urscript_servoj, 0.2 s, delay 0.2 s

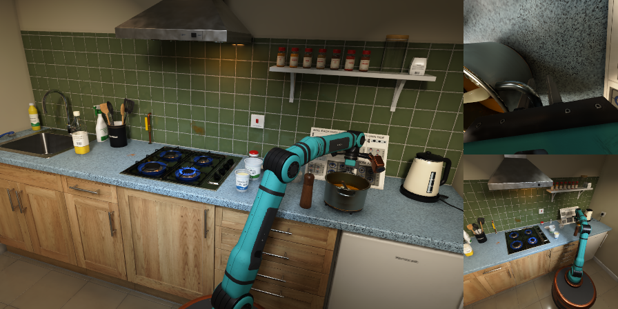R joints 13 18 76 -6 98 61, 770 -187 68, -23 -6 -97, 94 26 -23, 22. Base. Camera -687 -525 720, 75 56 -36, 60 -80 3
servoj([0.2239, 0.3104, 1.3288, -0.1115, 1.7072, 1.0716])
rq_move(204)
set_base([0.000, 0.000, 0.0000])

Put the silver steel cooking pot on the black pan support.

servoj([0.2245, 0.3108, 1.3440, -0.1200, 1.7091, 1.0714])
